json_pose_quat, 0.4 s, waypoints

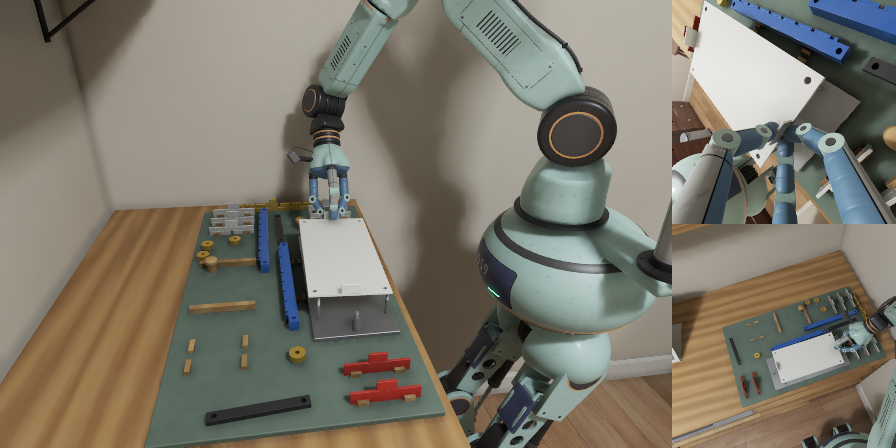R 399 -125 941, 0 62 -79, 0 -79 -62, 2, tips 0 -13 146, 6 5 146, -4 5 147. Base. Camera 524 690 1353, -14 -87 -47, -99 15 2
{"arm": {"position": [0.399, -0.125, 0.941], "rotation": [0.327, -0.945, 0.000, 0.001], "gripper": 0.002, "thumb": [0.000, -0.013, 0.146], "index": [0.006, 0.005, 0.146], "middle": [-0.004, 0.005, 0.147]}, "base": [0.000, 0.000, 0.000]}

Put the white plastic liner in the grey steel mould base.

{"arm": {"position": [0.396, -0.127, 0.900], "rotation": [0.307, -0.952, -0.004, 0.010], "gripper": 0.024, "thumb": [0.000, 0.009, 0.132], "index": [-0.020, -0.011, 0.124], "middle": [0.024, -0.014, 0.121]}}
